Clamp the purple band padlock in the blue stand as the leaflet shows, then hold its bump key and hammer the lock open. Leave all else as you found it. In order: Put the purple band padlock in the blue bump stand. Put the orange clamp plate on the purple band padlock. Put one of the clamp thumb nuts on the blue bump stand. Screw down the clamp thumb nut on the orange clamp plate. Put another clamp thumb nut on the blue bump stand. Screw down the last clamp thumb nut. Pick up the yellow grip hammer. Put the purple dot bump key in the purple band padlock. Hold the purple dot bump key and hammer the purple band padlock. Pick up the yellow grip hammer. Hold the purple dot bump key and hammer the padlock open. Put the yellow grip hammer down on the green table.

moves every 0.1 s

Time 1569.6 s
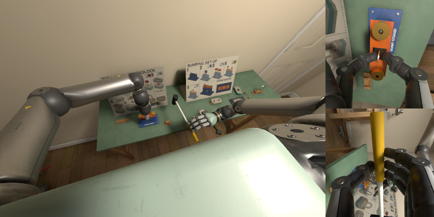C558 R540642307408509462493400494011t500484645i523514646m500514646r477513646e633565291 L474660337499599510524510403007t500515644i523402633m500490645r477403634e412571300 E484558

Lt500501501i500498498m500495502r500494495
Lm500494503r500491492
L499499499i500497498m500497501r500493494
L499499499501500499500i500497498m500499500r500497497e499495501
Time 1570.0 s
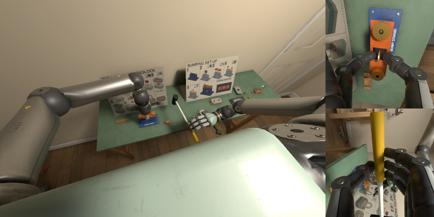C558 R540642307408509462493400494011t500484645i523514646m500514646r477513646e633565291 L474660337499599510524510403013t500516645i523403634m500485647r477399630e412571300 E484558

Li500496497m500501500e499495501
Li500496496
hold
hold
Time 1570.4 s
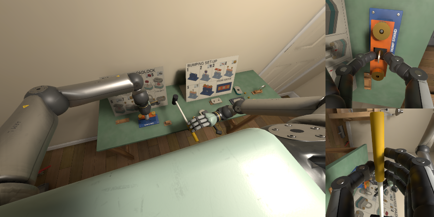C558 R540642307408509462493400494011t500484645i523514646m500514646r477513646e633565291 L474660337500599511524511403012t500516645i523399630m500486647r477397629e411569300 E484558

Lt500497500m500502500
Lt500494500m500506500
Lt500499500
Lm500506499
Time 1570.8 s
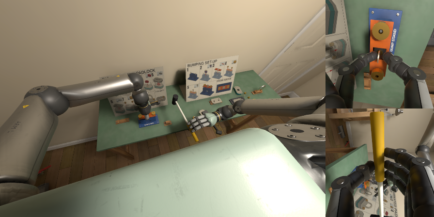C558 R540642307408509462493400494011t500484645i523514646m500514646r477513646e633565291 L474659337500599511524510403007t500515646i523397629m500490647r477397629e411569300 E484558

Lt500497499m500502499
Lt500490496i500502502m500510495r500502502
Lt500483493i500505504m500521489r500506505
Lt500475488i500506505m500530481r500506505
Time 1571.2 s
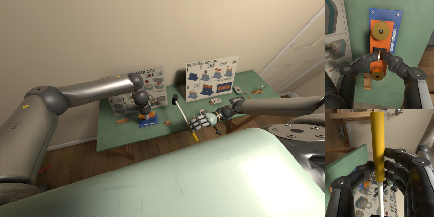C558 R540642307408509462493400494011t500484645i523514646m500514646r477513646e633565291 L474660337500599510524510403005t500515646i523399630m500492646r477399631e411569300 E484558

Lt500474487i500506505m500532480r500506505
Li500506505r500506505
L498499500t500475487i500507505r500507505
Li500507504m500531480r500507505
